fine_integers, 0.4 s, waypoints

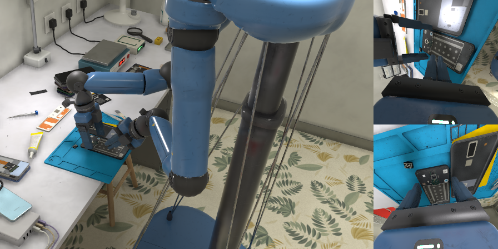R 421 36 28, -27 0 -96, 0 -100 0, 76. L 350 57 47, 71 0 -70, -70 0 -71, 7. Base. Camera -130 1092 989, 17 -79 -59, -94 -30 13
42107,3569,2780,31115,-56,-4247,7643,34952,5652,4695,-17547,17606,-7300,657,0,0,0

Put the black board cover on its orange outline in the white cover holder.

41798,3744,2555,31125,-94,-4365,7643,37957,2805,4082,-17553,17623,-7300,49,18,12,2
